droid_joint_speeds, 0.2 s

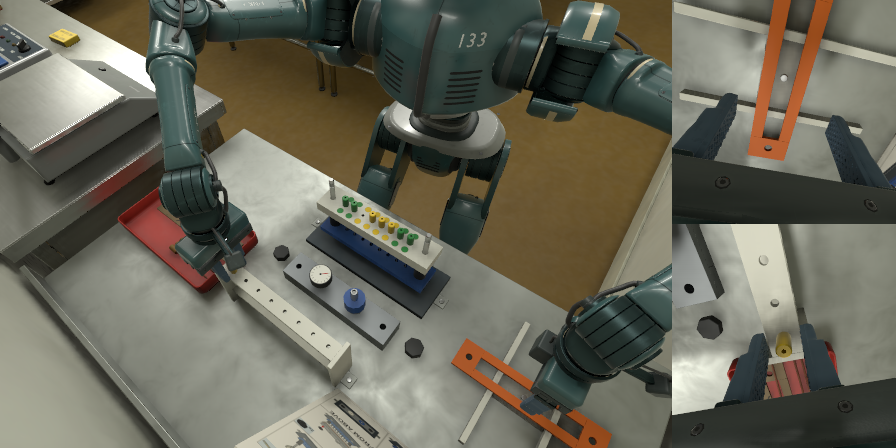R joints 111 29 -124 80 -67 71 -38, 541 -188 130, 0 0 -100, 98 -18 0, 29. L joints 106 59 -117 94 -82 75 -68, 479 340 101, 0 -2 -100, 98 -19 1, 79. Torso joints 364. Base. Camera 741 172 730, -49 -32 -81, -47 88 -6

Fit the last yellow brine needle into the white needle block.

[0.00, 0.00, 0.00, -0.01, 0.00, 0.00, 0.00, 1.00, 0.00, 0.00, 0.00, 0.00, 0.00, 0.00, 0.00, 0.28, 0.000, 0.000, 0.000, 0.00]
